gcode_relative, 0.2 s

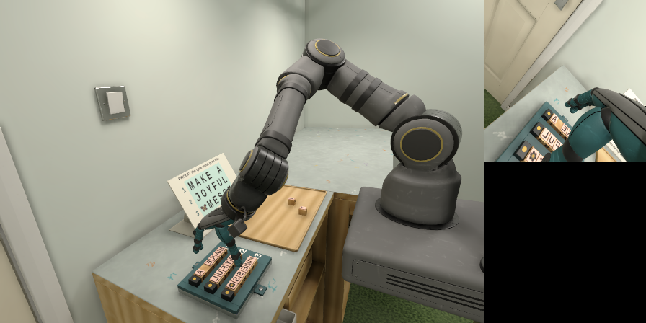R 398 267 122, 0 0 -100, 100 0 0, 81, tips 13 -10 103, 18 89 104, 4 89 106. Base. Camera 126 595 452, 49 -81 -31, -87 -49 -7

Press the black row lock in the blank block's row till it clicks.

G91 G1 X-24.3 Y0.7 Z22.2
